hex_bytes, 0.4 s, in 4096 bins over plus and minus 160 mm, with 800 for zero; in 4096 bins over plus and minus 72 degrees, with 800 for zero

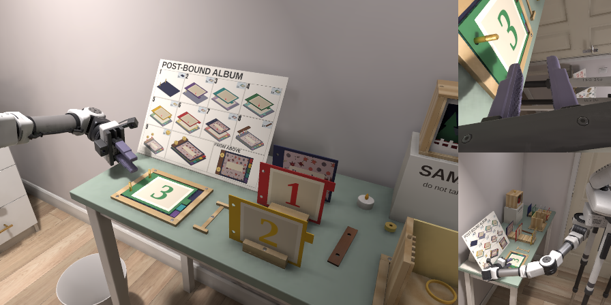R -247 402 674, 69 23 -69, 15 -97 -17, 27. Base. Camera 468, 0 48 88, 100 -1 0

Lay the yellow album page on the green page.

7EDA43B89876858AB0C05800800800
